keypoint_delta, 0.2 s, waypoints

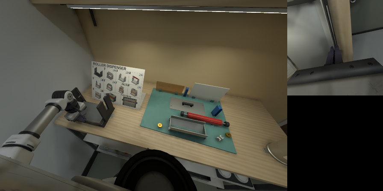R -401 573 328, 0 100 1, -24 1 -97, 3. Base. Head 14 46. Camera 605, 0 72 69, 100 0 0

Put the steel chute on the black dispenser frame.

R501500500497500495499500504 B500500500 E498500
